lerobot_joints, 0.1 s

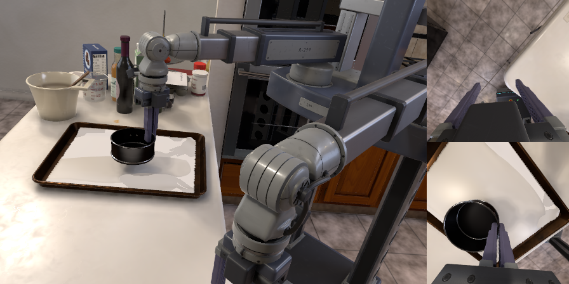R joints 18 66 66 0 -90 -103, 560 -330 83, 1 1 -100, -100 8 -1, 4. L joints 0 155 187 0 -90 0, 793 169 83, 0 0 -100, 0 -100 0, 80. Torso joints 697. Camera 1099 324 531, -69 -56 -47, -68 73 12
{"right_j1.pos": 17.7, "right_j2.pos": 66.4, "right_j3.pos": 66.4, "right_j4.pos": 0.5, "right_j5.pos": -89.7, "right_j6.pos": -103.1, "right_grip.pos": 4, "left_j1.pos": 0.0, "left_j2.pos": 155.3, "left_j3.pos": 187.2, "left_j4.pos": 0.0, "left_j5.pos": -90.0, "left_j6.pos": 0.0, "left_grip.pos": 100, "t1.pos": 696.7}

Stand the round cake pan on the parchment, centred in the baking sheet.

{"right_j1.pos": 21.0, "right_j2.pos": 63.3, "right_j3.pos": 63.3, "right_j4.pos": 0.2, "right_j5.pos": -89.7, "right_j6.pos": -106.5, "right_grip.pos": 0, "left_j1.pos": 0.0, "left_j2.pos": 155.3, "left_j3.pos": 187.3, "left_j4.pos": 0.0, "left_j5.pos": -90.0, "left_j6.pos": 0.0, "left_grip.pos": 100, "t1.pos": 696.7}
